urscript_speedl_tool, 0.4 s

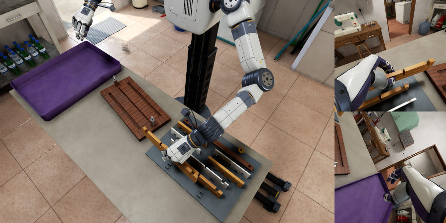R -442 619 944, -41 88 -24, -12 -31 -94, 37, tips 15 21 124, 24 72 125, 6 73 125, -10 40 66, -21 39 60. L -4 777 373, -33 88 32, 70 1 71, 7, tips 15 -35 124, 24 -57 125, 7 -58 125, -10 -41 58, -22 -41 52. Base. Camera 905, -1 80 60, 100 1 0

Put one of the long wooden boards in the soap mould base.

speedl(in_tool([0.000, 0.000, 0.000, 0.00, 0.00, 0.00]), a=5) # right
rq_move(156) # right
set_thumb([0.000, 0.000, 0.000]) # right
set_index([0.000, 0.000, 0.000]) # right
set_middle([0.000, 0.000, 0.000]) # right
set_ring([0.000, 0.000, 0.000]) # right
set_little([0.000, 0.000, 0.000]) # right
speedl(in_tool([0.219, 0.024, 0.093, -0.03, -0.01, 0.05]), a=5) # left
rq_move(255) # left
set_thumb([0.000, 0.000, 0.000]) # left
set_index([0.000, 0.000, 0.000]) # left
set_middle([0.000, 0.000, 0.000]) # left
set_ring([-0.002, -0.006, -0.005]) # left
set_little([0.000, -0.001, -0.002]) # left
set_base([0.000, 0.000, 0.000])
